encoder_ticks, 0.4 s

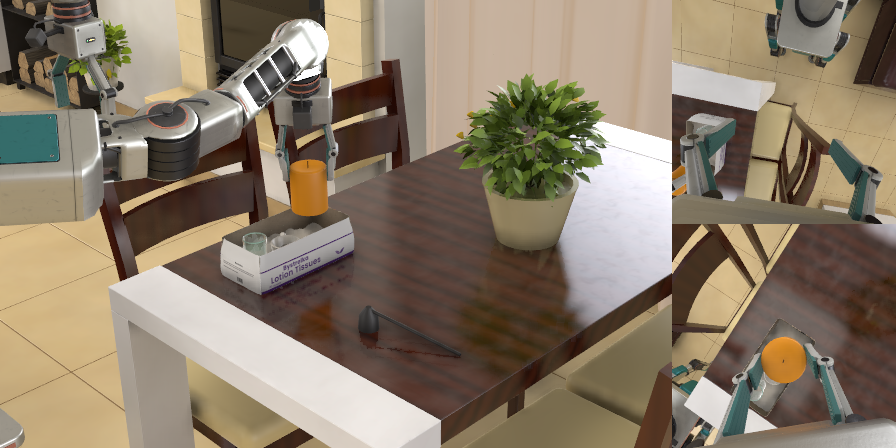R joints 90 29 -68 48 -134 107 -61, 774 -325 174, 18 18 -97, 71 -71 0, 67. L joints 120 2 -95 82 -100 109 -136, 493 -53 287, 0 0 -100, 0 100 0, 144. Torso joints 243. Camera -460 -1736 967, 61 66 -43, 73 -69 -3
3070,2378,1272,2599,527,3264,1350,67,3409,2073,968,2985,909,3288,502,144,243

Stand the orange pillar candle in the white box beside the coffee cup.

3066,2376,1273,2605,528,3261,1356,59,3408,2073,968,2986,909,3287,503,144,244
